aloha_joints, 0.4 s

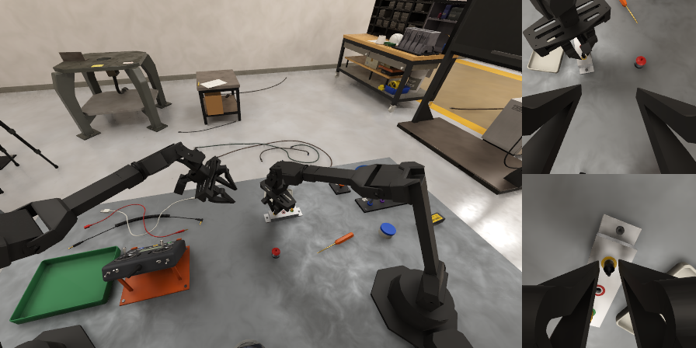R joints 41 30 82 -1 68 104, 423 -156 39, 0 -1 -100, 89 46 0, 18. L joints 46 26 65 32 67 118, 377 -3 203, -10 -61 -79, -98 18 -2, 50. Camera -77 -14 676, 74 -13 -66, -17 -99 0
[0.803, 0.455, 1.142, 0.565, 1.170, 2.055, 0.76, 0.717, 0.530, 1.431, -0.010, 1.184, 1.813, 0.27]

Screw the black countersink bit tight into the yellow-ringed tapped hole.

[0.803, 0.455, 1.142, 0.565, 1.170, 2.055, 0.76, 0.717, 0.536, 1.421, -0.010, 1.187, 0.989, 0.27]
